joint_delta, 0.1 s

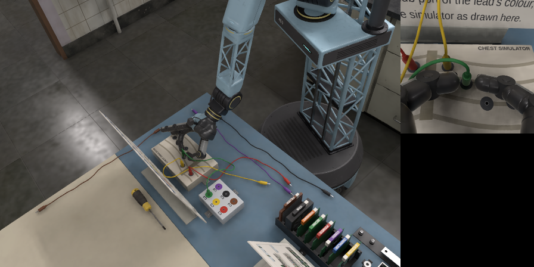R joints -35 53 -13 123 8 -45 99, 737 248 64, 77 17 -61, 24 -97 5, 18, tips 0 -22 158, 30 125 157, 0 19 160, -30 124 157. Torso joints 578. Base. Camera 817 1086 1157, -12 -63 -77, -93 34 -13

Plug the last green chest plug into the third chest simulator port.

R498477495475500621483499t500500500i500500500m500500500r500501500 B500500500
